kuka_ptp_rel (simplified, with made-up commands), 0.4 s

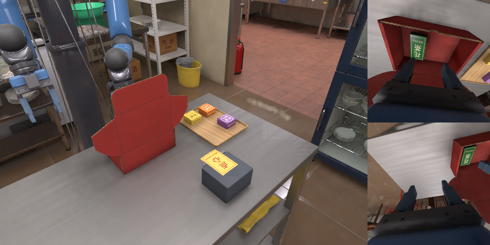R joints 8 -3 133 4 -107 -6, 453 -256 247, 41 0 -91, 0 100 0, 65. L joints -30 13 94 -7 -93 29, 510 -4 131, 26 0 -97, 0 100 0, 68. Torso joints 774. Base. Camera 1197 -325 635, -64 51 -58, 64 77 -3

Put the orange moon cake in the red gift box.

R: PTP_REL {A1 0.15, A2 0.01, A3 -0.06, A4 0.10, A5 0.03, A6 -0.09}
L: PTP_REL {A1 10.92, A2 -6.54, A3 10.33, A4 2.54, A5 -2.67, A6 -10.73}
